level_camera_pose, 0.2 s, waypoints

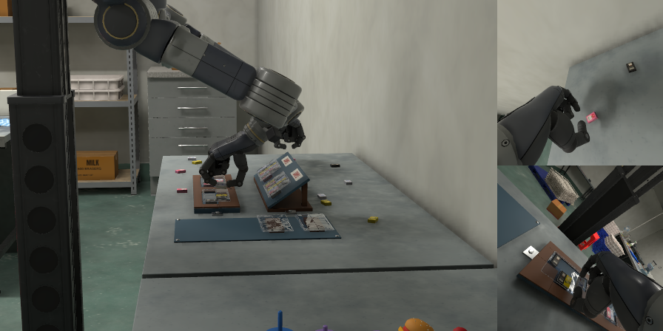R -64 371 1644, -17 97 15, -98 -16 -9, 11, tips 18 29 107, 18 64 108, 7 45 65, -10 42 57, -21 41 53. L 119 375 2168, 0 100 0, -84 0 -54, 10, tips 17 -29 106, 18 -66 108, 6 -43 74, -10 -40 66, -22 -39 59. Base. Camera 407, 0 19 98, 100 0 0
R484593661483597515402484491011t500500500i500500500m500500500r500500500l500500500 L530594792500600500416500446010t500500500i500500500m500500500r500500500l500500500 B500500500

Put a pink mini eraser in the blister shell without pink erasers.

R484593661483597515402484492000t501503499i501495498
